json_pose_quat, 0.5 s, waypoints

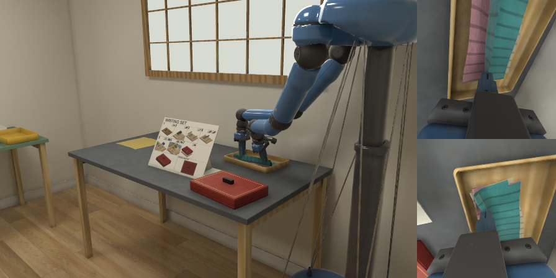R 615 -256 65, 0 0 -100, -16 -99 0, 2. L 462 -235 55, -7 -42 -91, -14 -90 42, 2. Base. Camera -344 1499 654, 55 -80 -25, -83 -56 -2
{"right": {"position": [0.615, -0.256, 0.065], "rotation": [0.001, -0.997, 0.081, 0.002], "gripper": 0.002}, "left": {"position": [0.462, -0.235, 0.055], "rotation": [0.215, 0.974, -0.074, -0.018], "gripper": 0.002}, "base": [0.000, 0.000, 0.000]}

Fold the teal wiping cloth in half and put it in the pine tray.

{"right": {"position": [0.615, -0.261, 0.071], "rotation": [0.003, -0.997, 0.080, 0.002], "gripper": 0.001}, "left": {"position": [0.461, -0.239, 0.057], "rotation": [0.217, 0.973, -0.078, -0.020], "gripper": 0.000}}
